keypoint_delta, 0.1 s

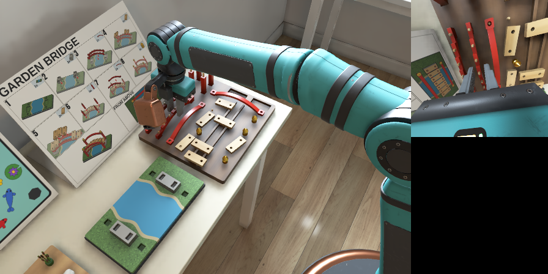R -90 731 676, -1 100 -1, 84 1 -54, 22. Camera 786, -1 79 62, 100 1 0

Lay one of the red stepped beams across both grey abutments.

R499499500520501489482501512
